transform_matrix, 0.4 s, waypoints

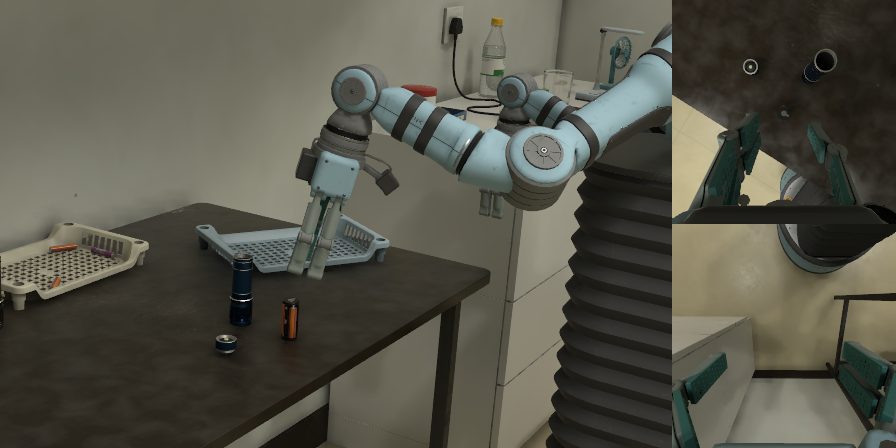R 454 -212 753, 0 0 -100, 0 100 0, 120. L 420 544 855, 20 13 -97, 55 -83 0, 57. Camera -329 1736 1314, 49 -82 -28, -85 -52 6
right matrix: -1.000 0.000 0.000 0.454 0.000 1.000 0.000 -0.212 0.000 0.000 -1.000 0.753; gripper: 0.120
left matrix: 0.807 0.555 0.203 0.420 0.539 -0.832 0.132 0.544 0.242 0.003 -0.970 0.855; gripper: 0.057

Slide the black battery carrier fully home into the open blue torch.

right matrix: -1.000 0.001 0.000 0.454 0.001 1.000 -0.001 -0.212 0.000 -0.001 -1.000 0.753
left matrix: 0.809 0.551 0.204 0.430 0.536 -0.834 0.131 0.551 0.242 0.003 -0.970 0.799; gripper: 0.048
